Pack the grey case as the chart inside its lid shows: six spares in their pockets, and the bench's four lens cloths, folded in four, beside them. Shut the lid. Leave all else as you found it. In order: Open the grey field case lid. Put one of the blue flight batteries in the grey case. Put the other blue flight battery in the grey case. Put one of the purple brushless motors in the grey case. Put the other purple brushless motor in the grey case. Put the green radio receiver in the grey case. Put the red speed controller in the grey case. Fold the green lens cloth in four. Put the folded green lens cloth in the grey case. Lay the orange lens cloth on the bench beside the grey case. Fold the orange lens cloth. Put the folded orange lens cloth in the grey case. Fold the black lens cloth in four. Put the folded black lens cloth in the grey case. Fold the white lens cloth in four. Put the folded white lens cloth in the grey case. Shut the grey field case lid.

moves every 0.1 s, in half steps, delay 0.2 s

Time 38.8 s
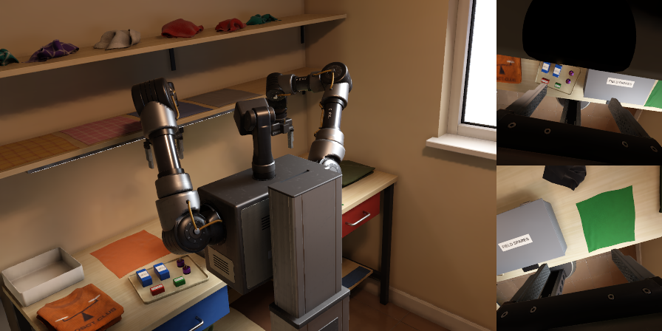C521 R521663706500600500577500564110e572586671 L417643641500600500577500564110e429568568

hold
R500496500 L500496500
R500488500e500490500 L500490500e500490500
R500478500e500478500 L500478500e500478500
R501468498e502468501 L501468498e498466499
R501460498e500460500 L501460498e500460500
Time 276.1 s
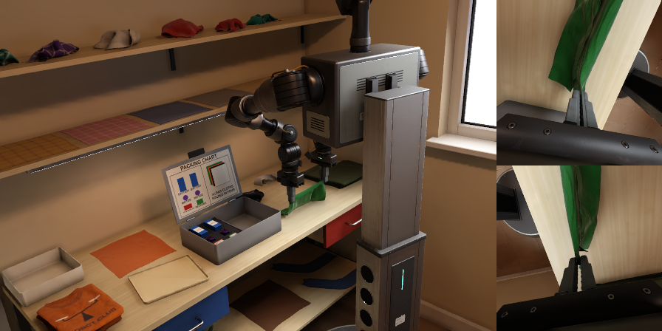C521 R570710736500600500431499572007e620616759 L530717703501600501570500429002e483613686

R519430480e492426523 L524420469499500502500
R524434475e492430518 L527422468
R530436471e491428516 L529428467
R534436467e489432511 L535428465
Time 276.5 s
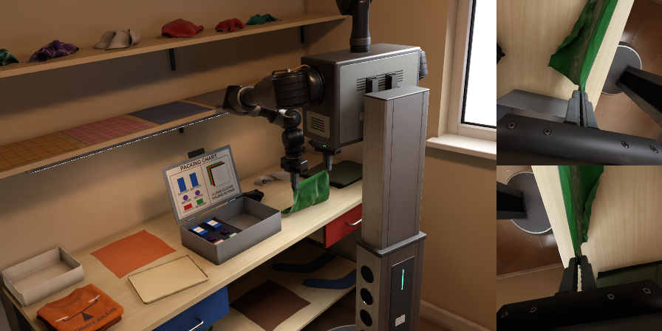C521 R574696732499600500431499572007e620604763 L535700698500600501569500428002e482603689

R538436462e492436508 L539428460e537436531
R540442458e487436505 L540432456e551428533
R543450455e482442501 L545440450e557438531
R544468453499500497500e481468498 L549456447498500499500
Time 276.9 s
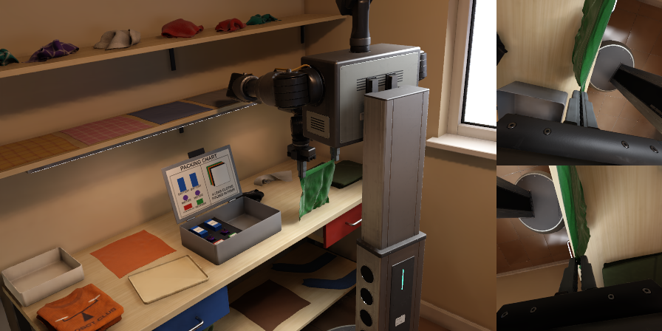C521 R581682725500600500431500572008e619590766 L542685691500600501569500428002e486592694

R545486452495500496500e484490496 L549474447496500498500
R547508451491500492500e491514496 L552502444490500493500
R547520451489500489500e493532497 L551520446488500488500
R531520468492500492500 L535520465491500492500
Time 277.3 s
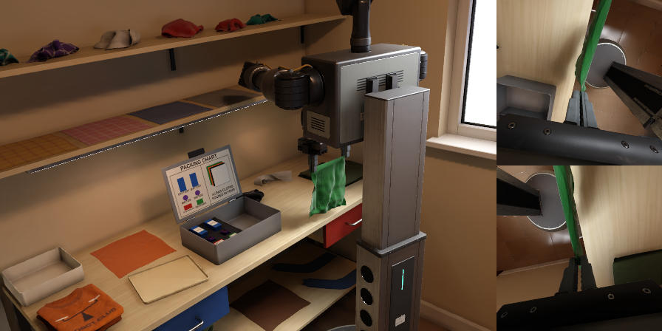C521 R591677715501600498431502572007e615582766 L552677680501600499569499428002e498583699

L513508484
hold
hold
hold
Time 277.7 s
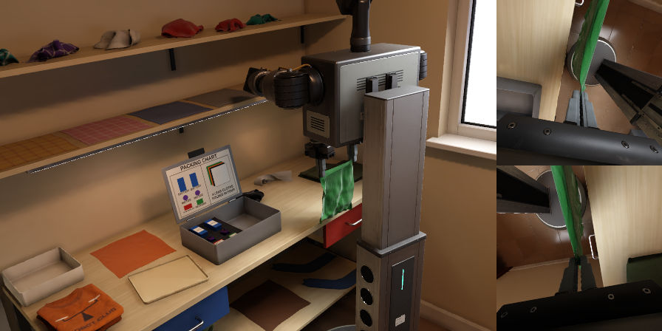C521 R596680710505600494431508572007e615587765 L559680674506600494569491428002e503589700

hold
hold
hold
hold
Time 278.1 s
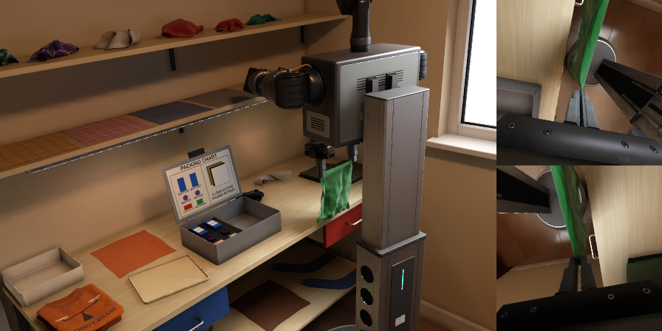C521 R596680710505600494431508572007e615587765 L558680674506600494569491428002e503589700

hold
hold
hold
hold
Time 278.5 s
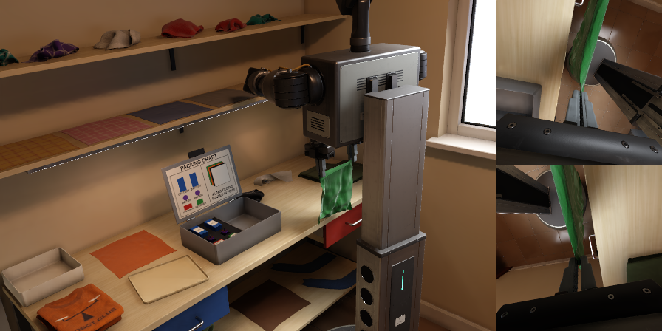C521 R596680710505600494431508572007e615587765 L558680674506600494569491428002e503589700

hold
hold
hold
hold
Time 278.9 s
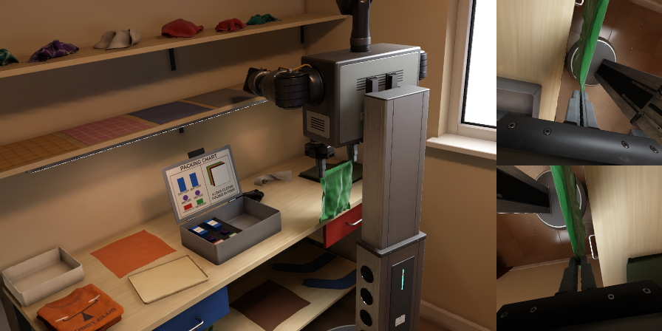C521 R596680710505600494431508572007e615587765 L558680674506600494569492428002e503589700

hold
hold
hold
hold
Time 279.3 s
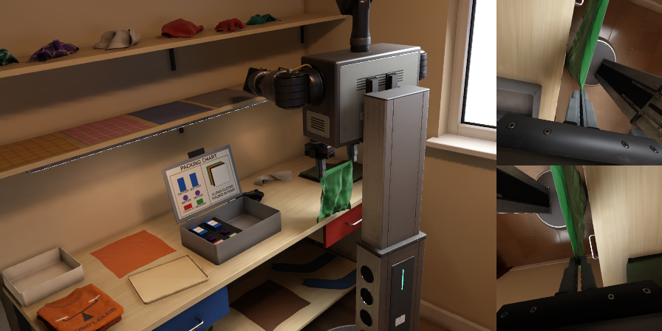C521 R596680710505600494431508572007e615587765 L558680674506600494569492428002e503589700

hold
hold
hold
hold
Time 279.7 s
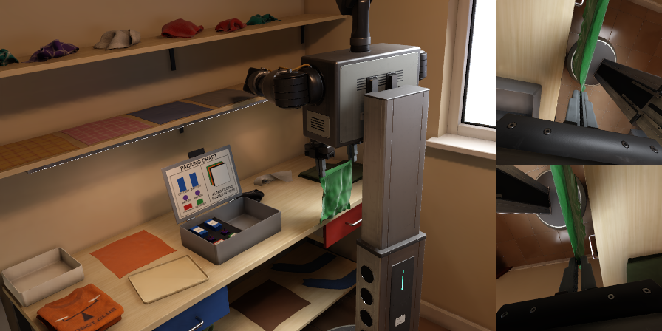C521 R596680710505600494431508572007e615587765 L558680674506600494569492428002e503589700

hold
hold
hold
hold
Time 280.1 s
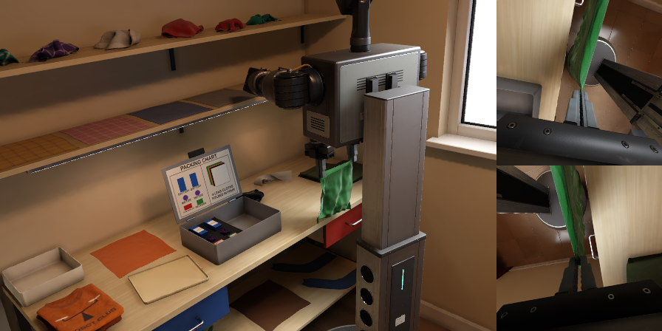C521 R596680710505600494431508572007e615587765 L558680674506600494569491428002e503589700

hold
hold
hold
hold
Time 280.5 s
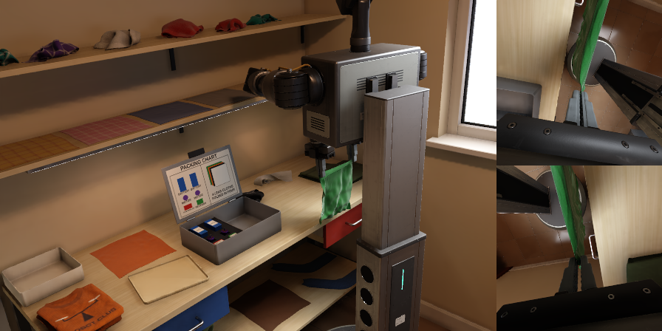C521 R596680710505600494431508572007e615587765 L558680674506600494569492428002e503589700

hold
hold
hold
hold
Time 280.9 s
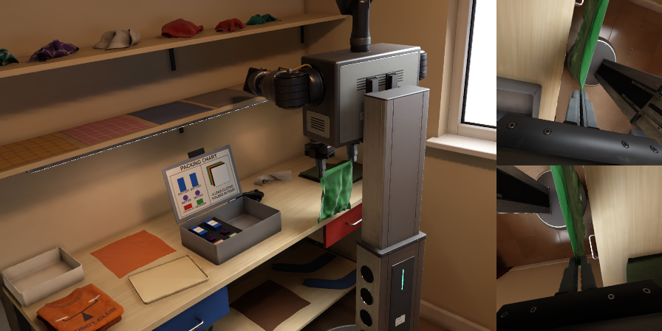C521 R596680710505600494431508572007e615587765 L558680674506600494569492428002e503589700

R500536500 L500536500
R500572500 L500572500
R502586501 L499588502
R501580503 L498580504
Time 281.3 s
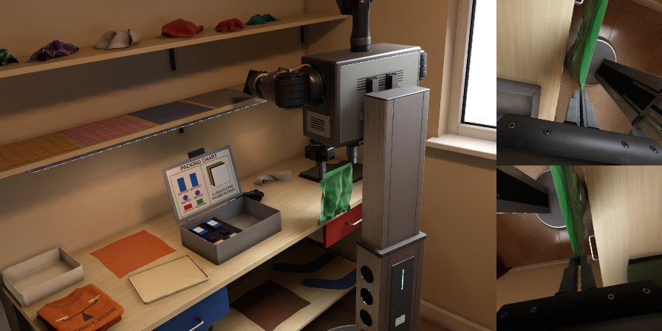C521 R596685710505600494431508572007e615589765 L559684674506600493569491428002e502591700

R500574500500500500500 L497574501501500498500
R500570500e512550488 L498570499
R500562500e510544487 L498564499
R497558501 L497558501
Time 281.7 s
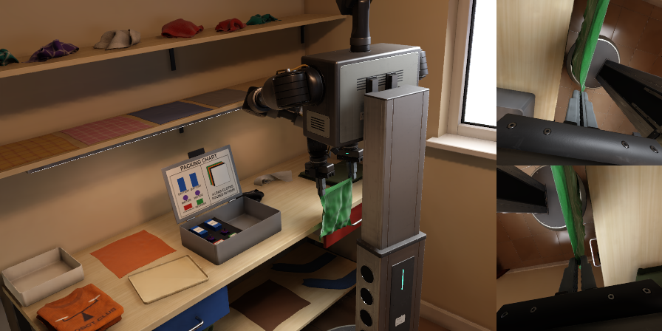C521 R596701710506600493431509572007e619605763 L558701674506600493569491428002e501607696

R492552509502500501500 L490552509504500502500e492540479
R483548519503500503500 L483548519505500504500e485542474
R469544532505500504500 L469544532505500504500e478532475
R457542545507500505500 L458542543505500504500
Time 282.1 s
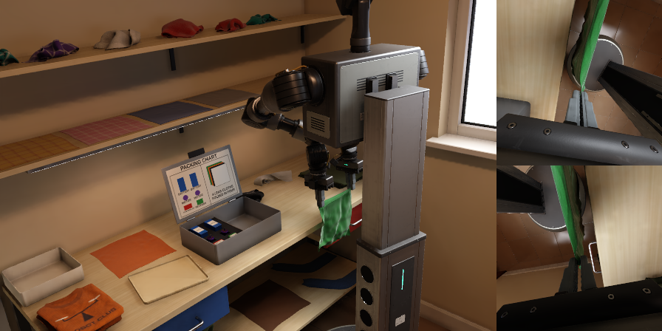C521 R594713711506600494431508572007e621614760 L557713675505600495569492428002e499617691

R449536554506500507500 L447536553505500504500
R444532559504500506500 L443532558505500504500
R445526557505500504500 L444524559505500504500
R449518554505500504500e471496496 L448518556e479488498
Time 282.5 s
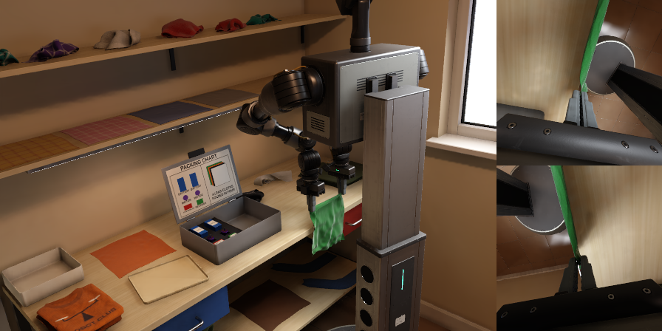C521 R585722721502600498431503572007e621617758 L548722685502600498569497428002e494621687

R449512554 L449512552e482484501
R449508552 L449510552502500501500
R449506554 L449508552
R449506554 L449506554
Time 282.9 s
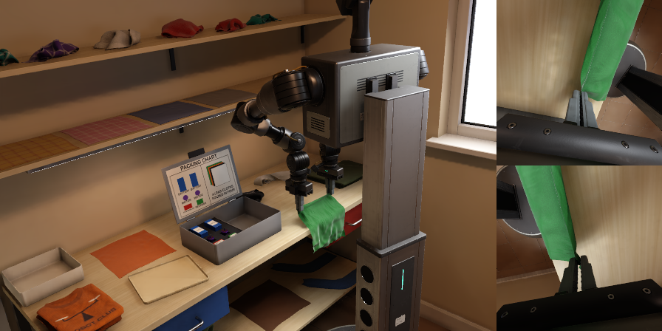C521 R574726732500600500431500572008e616617757 L537726696501600499569499428002e489619686

R450504555 L449504554
R451504553 L451504553
R451504553 L451504553e492502494
R449504552 L449504552
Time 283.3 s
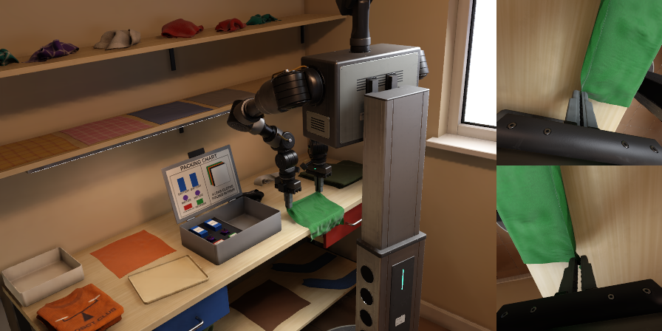C521 R564727744500600500431500572008e609616755 L526727708501600500569500428002e486617685

R449504552 L448506552
R449504552 L449504552
R451504553 L449502552
R455502550 L453502549
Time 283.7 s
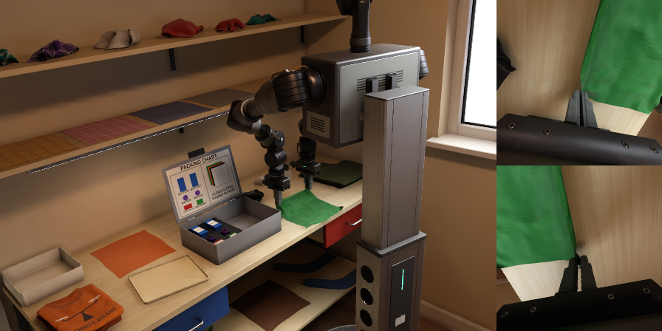C521 R553728755500600499431500572008e600617751 L515728719501600500569499428002e485617685

R471500531 L472500529
R488500512 L491500511
hold
hold
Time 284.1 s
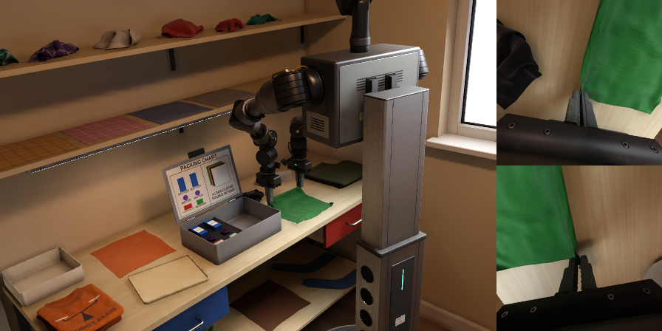C521 R545728763500600499431500572008e589619743 L507728727501600500569499428002e487617686

R502500501
hold
R500498500 L499498497
R505490493 L503492493
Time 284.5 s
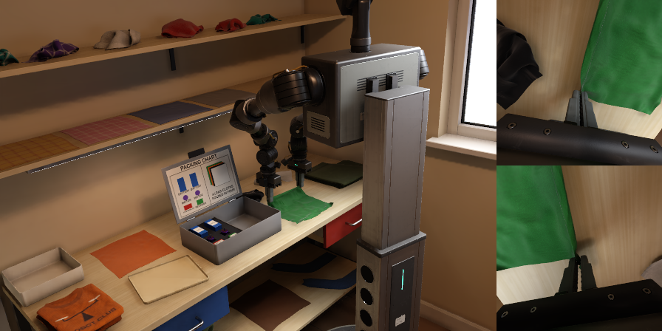C521 R545729763500600500431500572008e588619742 L508728727500600500569500428002e488617686

R513480486500502500500 L510484487500502500500
R518478479 L514480482
R521478476500502500500e528474531 L518482477499502502500
R523482471 L520484474499502502500
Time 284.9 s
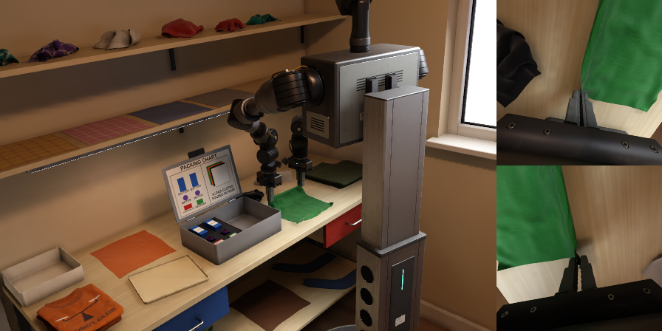C521 R546726761500600500431500573008e591618745 L509726725501600500569500427002e486616686

R527484468500502500500 L521486470500502500500
R528488464500502500500 L524490469
R529492462500502500500 L528494466500502500500
R532498459500502500500 L528498464
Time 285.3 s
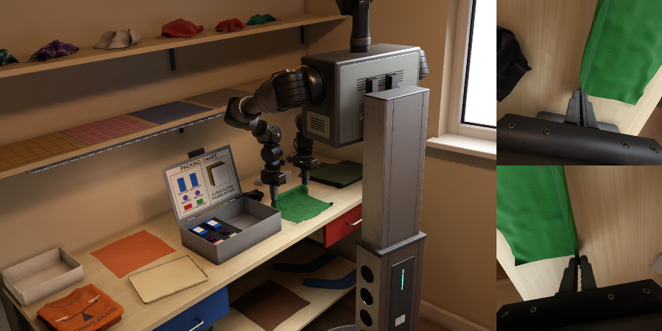C521 R552722755500600500432500573008e598613752 L513723720500600500568500427002e483614685

R535502458 L529502462500504500500
R533506458498502499500 L529508462
R533512458 L529512462
R531516459500502500500 L526516463498502499500
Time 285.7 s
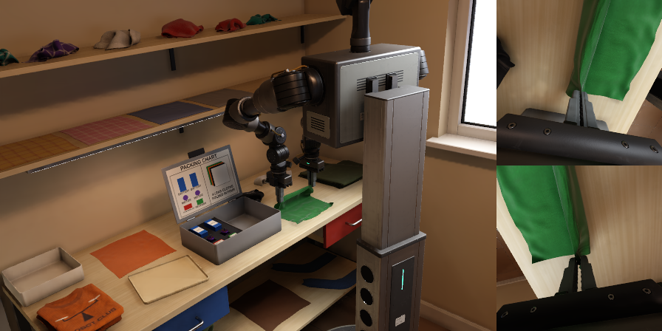C521 R558722746499600500433499574008e605613755 L519723712500600500566500425002e481614684

R531520463500502500500 L528518466
R528524464500502500500 L527522468500502500500
R528528466500502500500e509520493 L524526469
R524532469 L521530472
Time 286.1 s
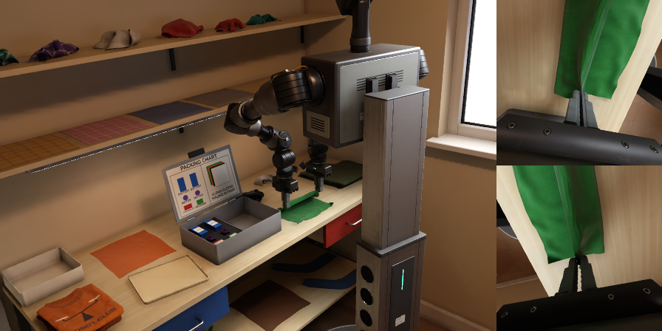C521 R565726738500600500434500575008e610617755 L525726705500600500566500425002e482618682

R523534473 L518532477
R518538477 L515534480
R514536482 L512532483e517520496
R508522491 L507520490
